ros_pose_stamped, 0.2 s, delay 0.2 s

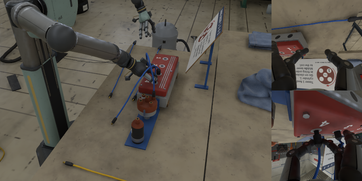R 623 -38 963, 66 42 -63, -48 87 8, 14, tips 0 -13 143, 23 79 145, 0 19 148, -23 72 147. L 488 420 1005, 47 -10 -88, 22 98 0, 45, tips 0 32 145, 23 -103 129, 0 -31 146, -23 -102 129. Base. Camera 866 -1123 1682, -25 77 -59, 95 30 -1
right_pose: {position: {x: 0.6227, y: -0.0384, z: 0.9625}, orientation: {x: -0.207, y: 0.878, z: 0.142, w: 0.408}}
right_gripper: {position: 0.0143}
right_thumb: {thumb_x: 0.0000, thumb_y: -0.0135, thumb_z: 0.1426}
right_index: {index_x: 0.0230, index_y: 0.0787, index_z: 0.1449}
right_middle: {middle_x: 0.0000, middle_y: 0.0185, middle_z: 0.1476}
right_ring: {ring_x: -0.0230, ring_y: 0.0721, ring_z: 0.1474}
left_pose: {position: {x: 0.4879, y: 0.4199, z: 1.0045}, orientation: {x: 0.108, y: 0.963, z: -0.026, w: 0.246}}
left_gripper: {position: 0.0452}
left_thumb: {thumb_x: 0.0000, thumb_y: 0.0323, thumb_z: 0.1449}
left_index: {index_x: 0.0230, index_y: -0.1028, index_z: 0.1289}
left_middle: {middle_x: 0.0000, middle_y: -0.0306, middle_z: 0.1465}
left_ring: {ring_x: -0.0230, ring_y: -0.1023, ring_z: 0.1294}
base: {forward: 0.0000, left: 0.0000, turn_left: 0.000}

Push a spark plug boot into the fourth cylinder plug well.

right_pose: {position: {x: 0.6189, y: -0.0403, z: 0.9339}, orientation: {x: -0.223, y: 0.880, z: 0.136, w: 0.397}}
right_gripper: {position: 0.0000}
right_thumb: {thumb_x: 0.0000, thumb_y: 0.0149, thumb_z: 0.1259}
right_index: {index_x: 0.0230, index_y: 0.0784, index_z: 0.1451}
right_middle: {middle_x: 0.0000, middle_y: -0.0309, middle_z: 0.1136}
right_ring: {ring_x: -0.0230, ring_y: 0.0776, ring_z: 0.1449}
left_pose: {position: {x: 0.4898, y: 0.4203, z: 1.0038}, orientation: {x: 0.108, y: 0.963, z: -0.026, w: 0.245}}
left_thumb: {thumb_x: 0.0000, thumb_y: 0.0327, thumb_z: 0.1449}
left_index: {index_x: 0.0230, index_y: -0.1030, index_z: 0.1286}
left_middle: {middle_x: 0.0000, middle_y: -0.0307, middle_z: 0.1464}
left_ring: {ring_x: -0.0230, ring_y: -0.1015, ring_z: 0.1299}
base: {forward: 0.0000, left: 0.0001, turn_left: 0.000}
